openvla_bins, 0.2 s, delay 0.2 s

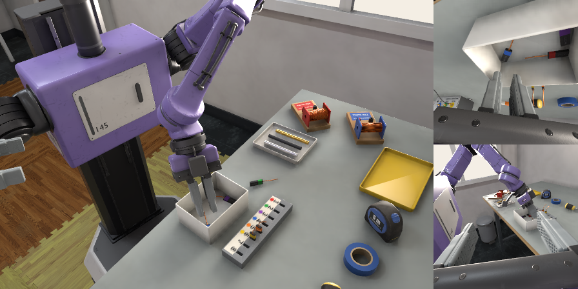R -363 27 650, 91 -22 35, 41 49 -76, 94. L -22 130 746, 24 96 16, 94 -27 22, 17. Camera 1452, -7 -76 -65

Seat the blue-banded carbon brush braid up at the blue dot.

128 128 128 128 128 128 255 129 136 135 126 133 142 46
